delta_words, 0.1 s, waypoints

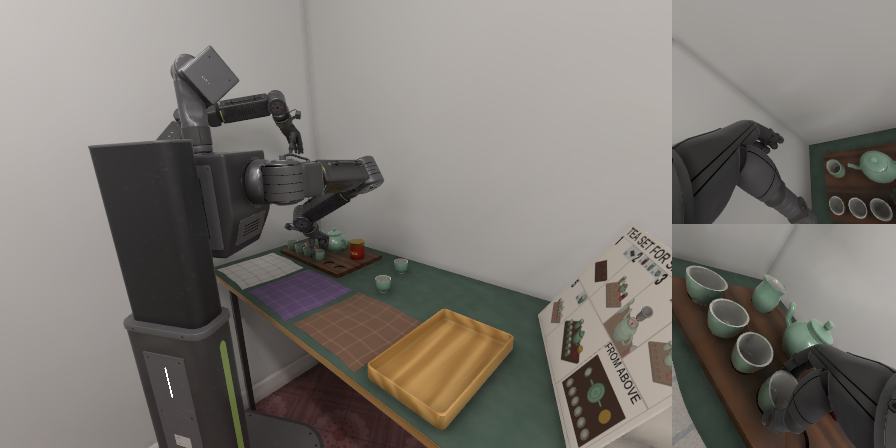R -98 441 1164, 0 100 0, 51 -1 86, 40, tips 13 12 104, 20 64 105, 5 65 105, -8 36 47, -18 35 43. L -162 44 1256, 0 100 0, -30 0 -95, 81, tips 13 10 103, 18 -89 104, 3 -90 105, -11 -90 102, -24 -88 86. Base. Camera 483, -2 27 96, 100 6 0

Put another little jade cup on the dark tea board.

R right 0 cw 1 close 14t500501500i500499500m500499500r500500500l500500500 L right 0 B501500500
